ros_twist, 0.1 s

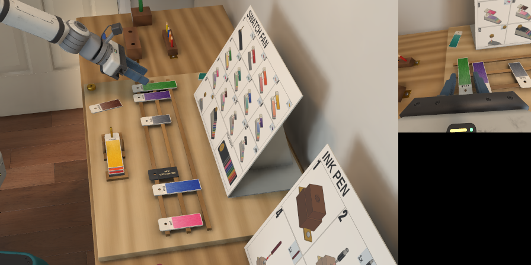R 578 289 67, 76 20 -62, 25 -97 -1, 41. Camera 861 -1154 1003, -7 79 -61, 100 9 0

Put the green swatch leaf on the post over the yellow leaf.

twist: {linear: {x: -0.001, y: 0.002, z: -0.021}, angular: {x: -0.03, y: 0.05, z: 0.05}}
gripper: {position: 0.041}
